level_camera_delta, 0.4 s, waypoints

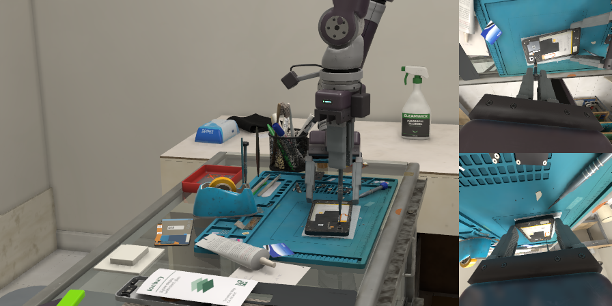R 177 459 1356, -12 80 -59, 98 0 -19, 74. L 174 354 1235, 0 100 0, 56 0 83, 14. Base. Camera 486, -1 26 96, 100 3 0

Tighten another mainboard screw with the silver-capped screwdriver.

R500500500500500500494 L500503499500500500486 B500500500
